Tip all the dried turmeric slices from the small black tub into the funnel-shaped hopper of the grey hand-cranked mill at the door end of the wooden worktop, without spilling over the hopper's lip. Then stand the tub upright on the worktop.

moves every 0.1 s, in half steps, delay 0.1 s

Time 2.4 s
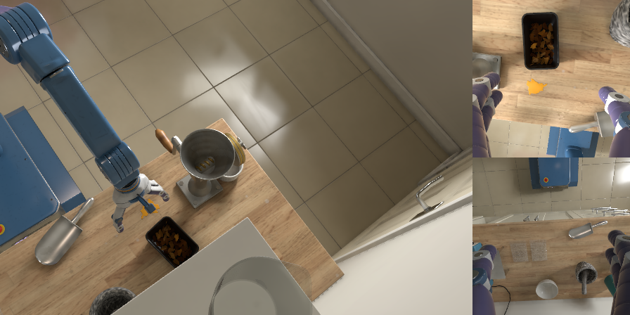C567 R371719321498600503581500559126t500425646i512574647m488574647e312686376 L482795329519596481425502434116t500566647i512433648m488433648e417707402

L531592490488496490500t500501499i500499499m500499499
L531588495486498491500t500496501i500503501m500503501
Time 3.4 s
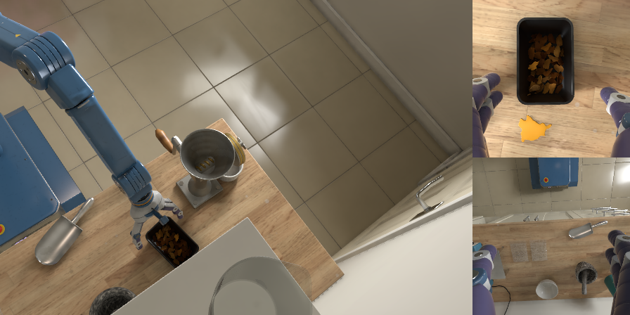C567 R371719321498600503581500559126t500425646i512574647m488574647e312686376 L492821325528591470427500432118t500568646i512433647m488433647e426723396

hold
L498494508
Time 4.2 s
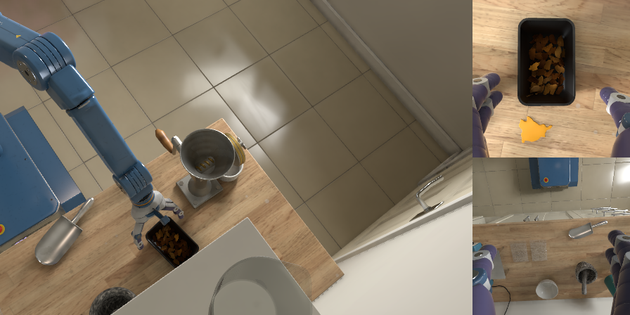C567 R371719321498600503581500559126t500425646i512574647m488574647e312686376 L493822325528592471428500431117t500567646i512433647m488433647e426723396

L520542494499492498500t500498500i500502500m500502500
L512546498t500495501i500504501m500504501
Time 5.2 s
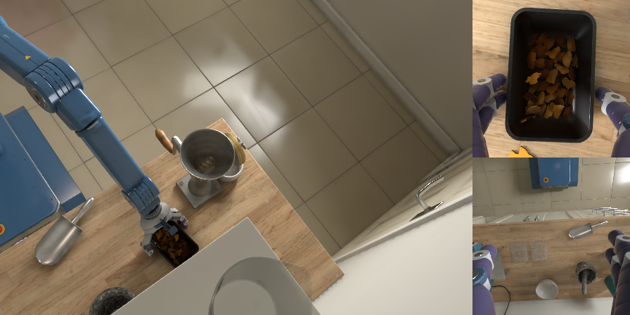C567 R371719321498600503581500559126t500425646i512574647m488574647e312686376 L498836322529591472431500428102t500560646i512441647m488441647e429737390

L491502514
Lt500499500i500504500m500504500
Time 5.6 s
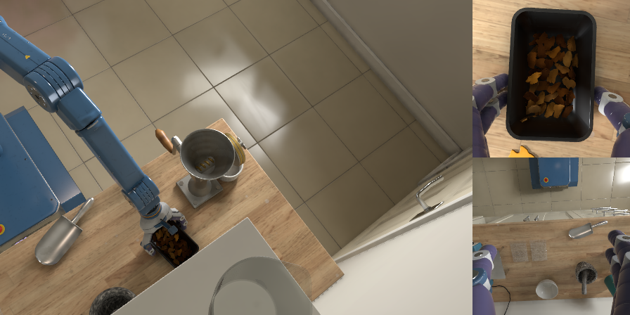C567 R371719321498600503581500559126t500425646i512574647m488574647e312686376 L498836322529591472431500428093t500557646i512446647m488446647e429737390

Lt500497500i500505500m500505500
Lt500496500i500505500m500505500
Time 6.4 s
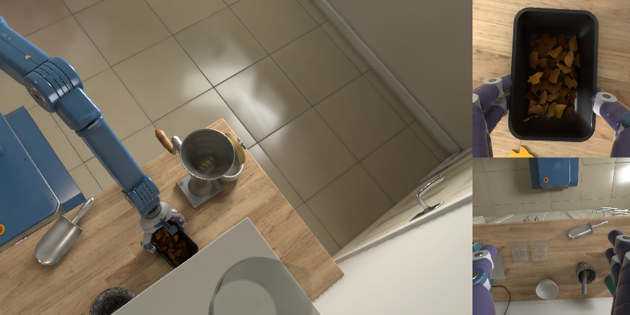C567 R371719321498600503581500559126t500425646i512574647m488574647e312686376 L498836322529591472431500428079t500552646i512454647m488457647e429737390

Lt500490500i500506500m500503500
Lt500485499i500510499m500507499
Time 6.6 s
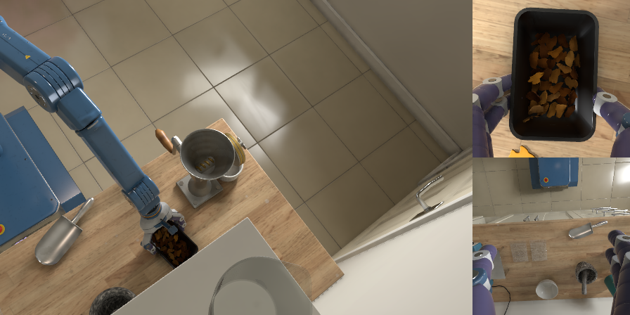C567 R371719321498600503581500559126t500425646i512574647m488574647e312686376 L498836322529591472431500428079t500551646i512454647m488457647e429737390

Lt500486499i500510499m500509499
Lt500487499i500512499m500512499
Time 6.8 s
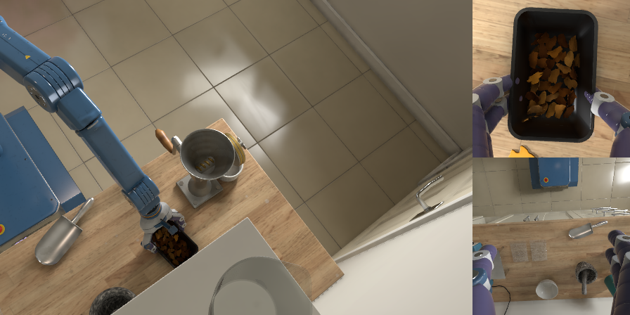C567 R371719321498600503581500559126t500425646i512574647m488574647e312686376 L498836322529591472431500428074t500548645i512455647m488457647e429737390

Li500512499
Lt500489500
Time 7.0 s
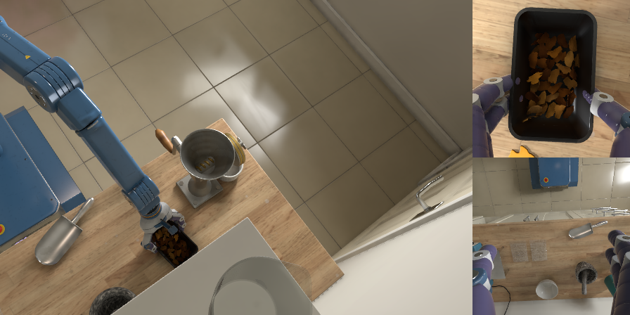C567 R371719321498600503581500559126t500425646i512574647m488574647e312686376 L498836322529591472431500428072t500546645i512456646m488458647e429737390

hold
L492500511
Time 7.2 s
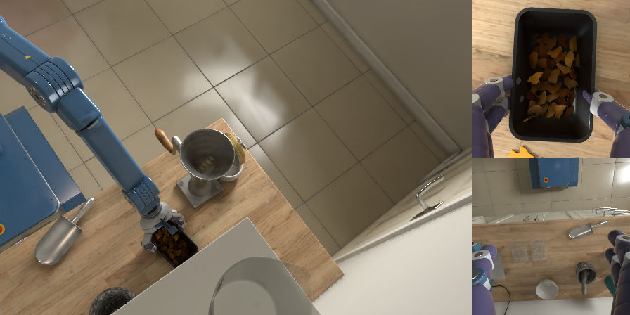C567 R371719321498600503581500559126t500425646i512574647m488574647e312686376 L498836322529591472431500428072t500547645i512456646m488459647e429737390

L492488511
L494472510
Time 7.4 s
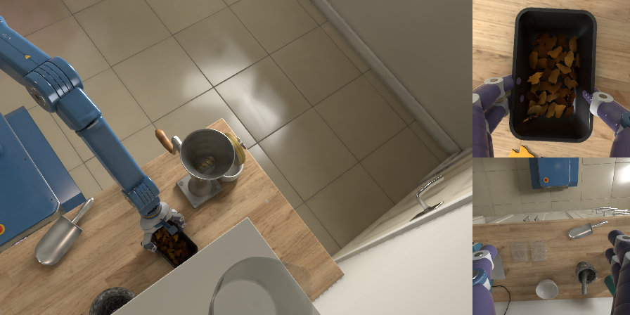C567 R371719321498600504581500559126t500425646i512574647m488574647e312686376 L498835322529591472431500428072t500546645i512457646m488459647e429737390

L494450510
L492428511500502500500
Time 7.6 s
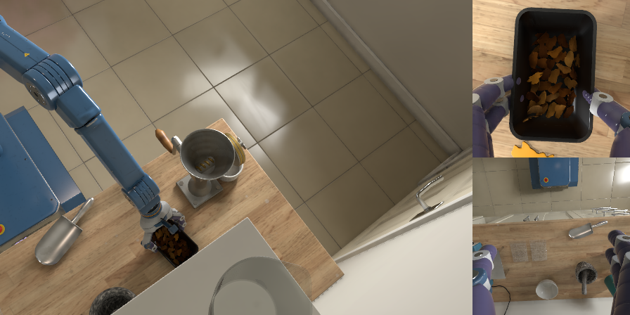C567 R371719321498600504581500559126t500425646i512574647m488574647e312686376 L498831322529591472431500428072t500546645i512457646m488459647e429735391

L490416510503502501500
L491408509504504500500
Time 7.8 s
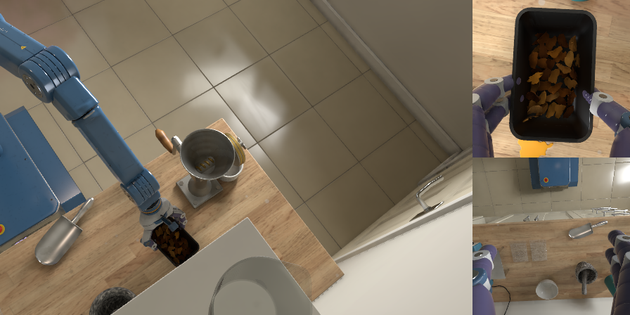C567 R371719321498600504581500559126t500425646i512574647m488574647e312686376 L498822322529591471430500429072t500546645i512457646m488459647e428730393

L491400509504506500500
L489404513505506502500
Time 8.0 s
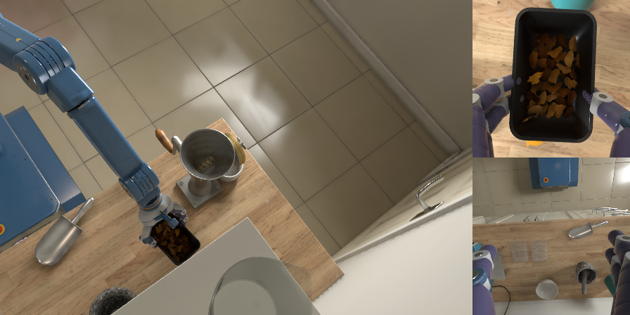C567 R371719321498600504581500559126t500425646i512574647m488574647e312686376 L498811322529591472429501430072t500546645i512457646m488459647e426725395

L490400515507508501500
L487404518507510501500
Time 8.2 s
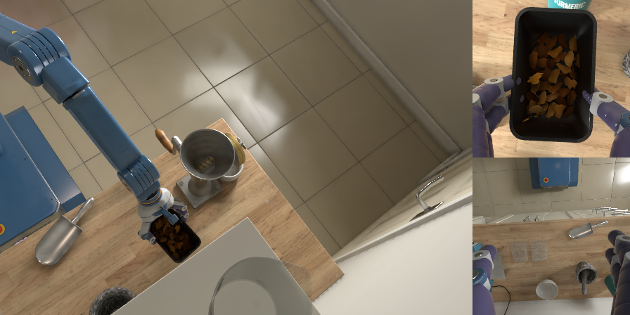C567 R371719321498600504581500559126t500425646i512574647m488574647e312686376 L498800322529592472427502432072t500546645i512457646m488459647e424720397

L490406524509510500500
L493408533511512499500
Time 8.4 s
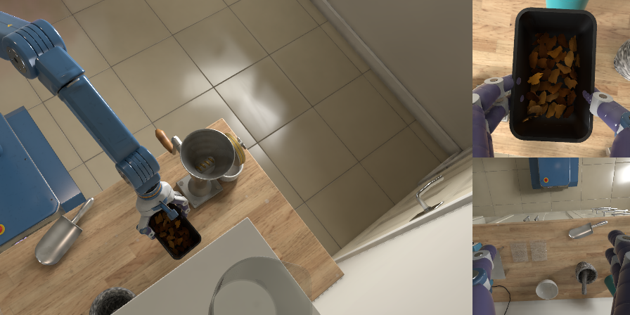C567 R371719321498600504581500559126t500425646i512574647m488574647e312686376 L498788323528592473424504435072t500547645i512457646m488459647e423716399

L496416543511514499500
L499422553512514501500
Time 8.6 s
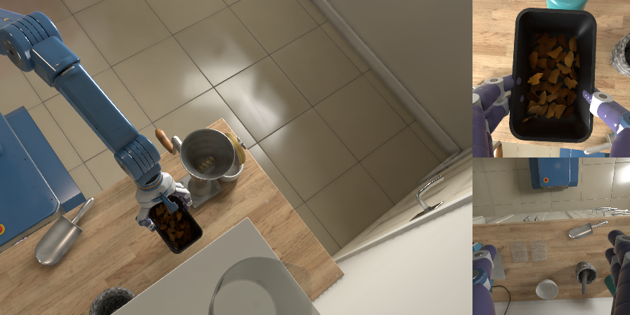C567 R371719321498600504581500559126t500425646i512574647m488574647e312686376 L498777325529592474421507439072t500547645i512457646m488459647e421712401

L505432565513516500500
L511438576515516499500
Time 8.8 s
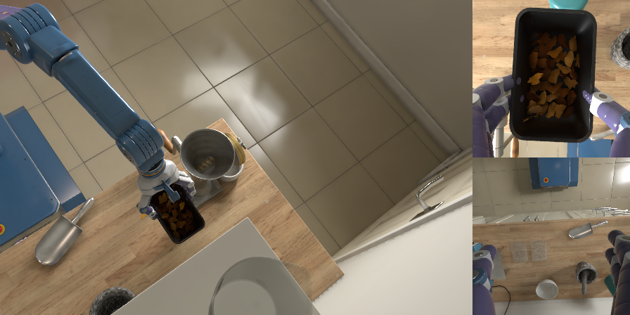C567 R371719321498600504581500559126t500425646i512574647m488574647e312686376 L500767330528593475418510444072t500547645i512457646m488459647e421710404

L514452586518516500500
L518462593518516500500
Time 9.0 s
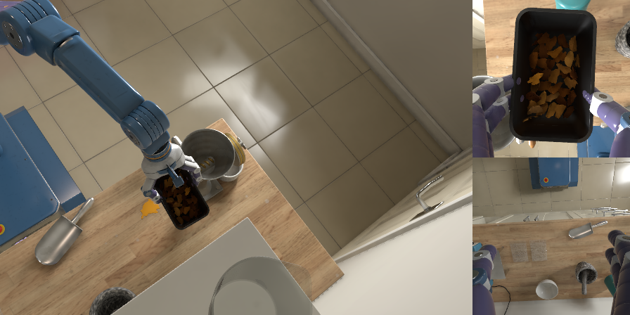C567 R371719321498600504581500559126t500425646i512574647m488574647e312686376 L503759337528593478415514449072t500547645i512457646m488459647e422708407

L522474600521514500500
L523482603522514499500
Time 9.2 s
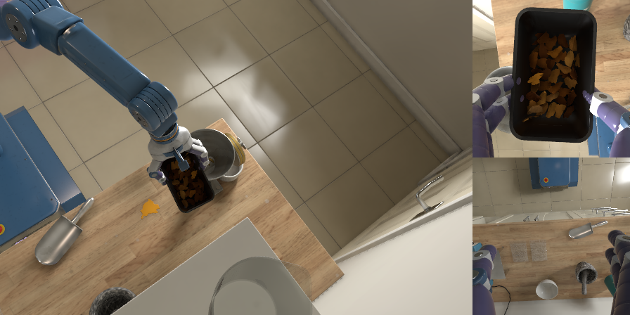C567 R371719321498600504581500559126t500425646i512574647m488574647e312686376 L506754346528594481412517456072t500547645i512457646m488459647e423707411

L524492605524514498500
L525498607526512497500
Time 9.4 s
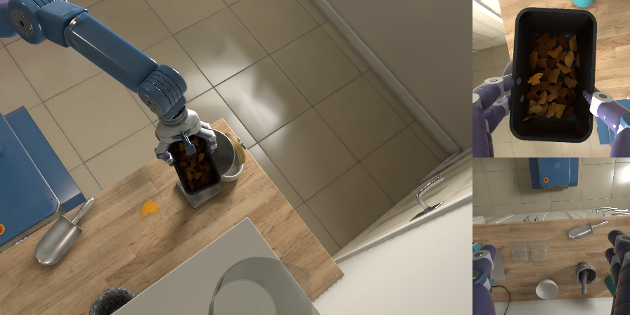C567 R371719321498600504581500559126t500425646i512574647m488574647e312686376 L510751356528595487410521462072t500547645i512457646m488459647e425707414

L526502604527512495500
L522506597528510494500
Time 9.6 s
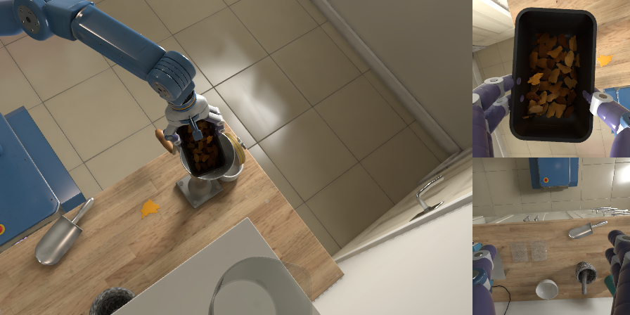C567 R371719321498600504581500559126t500425646i512574647m488574647e312686376 L514750367529596494408525469072t500547645i512457646m488459647e427708417

L520508592529508496500
L516510580528508497500
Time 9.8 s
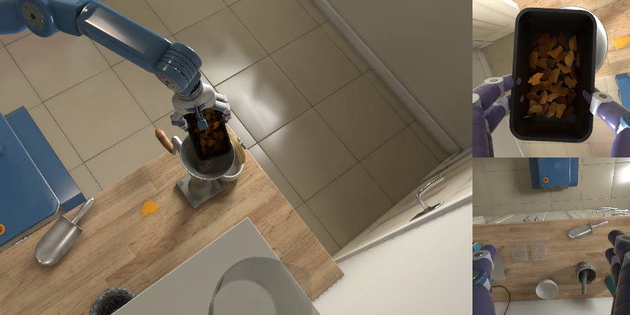C567 R371719321498600504581500559126t500425646i512574647m488574647e312686376 L518750376530595503408530476072t500547645i512457646m488459647e429709420

L512510564522506495500
L502510546518504495500
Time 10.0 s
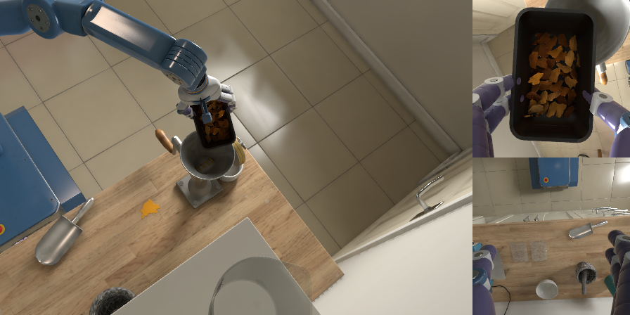C567 R371719321498600504581500559126t500425646i512574647m488574647e312686376 L521750383531594510407533482072t500547645i512457646m488459647e430711420

L494508531
hold
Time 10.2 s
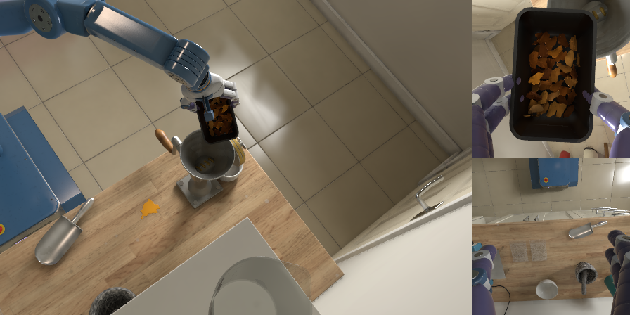C567 R371719321498600504581500559126t500425646i512574647m488574647e312686376 L523751386533593515407535485072t500547645i512457646m488459647e431711421

hold
hold
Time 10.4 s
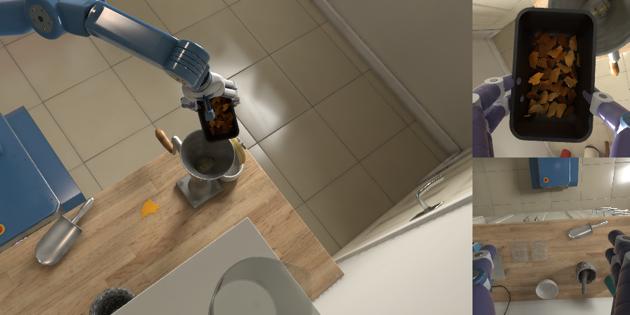C567 R371719321498600503581500559126t500425646i512574647m488574647e312686376 L523751387533593515408535485072t500547645i512457646m488459647e431712421

hold
hold
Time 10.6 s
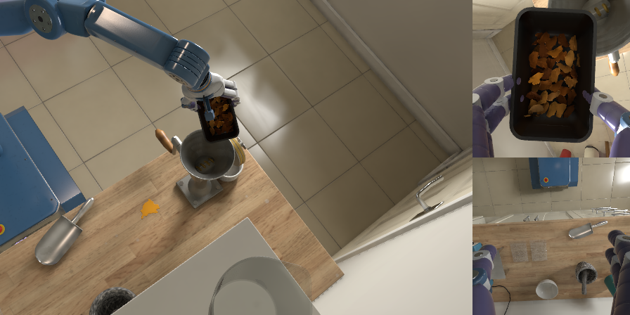C567 R371719321498600503581500559126t500425646i512574647m488574647e312686376 L523751387533593515408535485072t500547645i512457646m488459647e431712420

L488504511506500494500
L495504507510502490500
